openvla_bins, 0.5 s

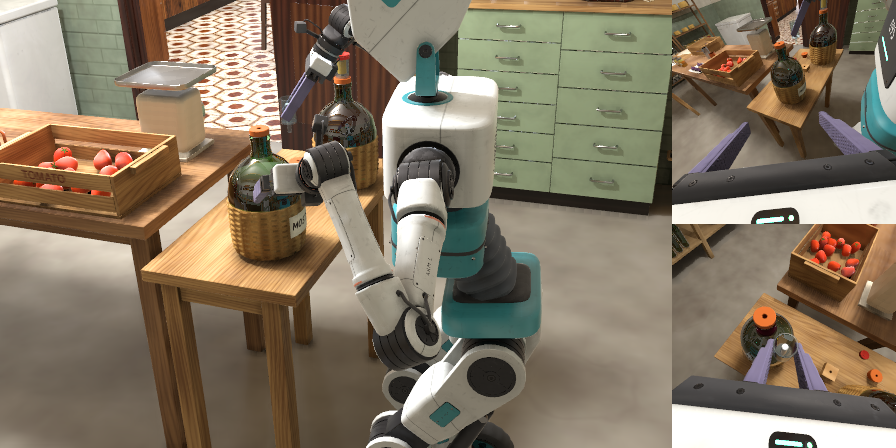R -116 -270 1975, -53 76 37, -2 -45 90, 37. L -79 -56 1540, -25 15 96, 96 -5 26, 128. Base. Camera 1693, -5 -89 -45

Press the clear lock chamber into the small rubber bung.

123 110 88 128 104 117 55 128 128 128 128 128 128 255 128 128 128
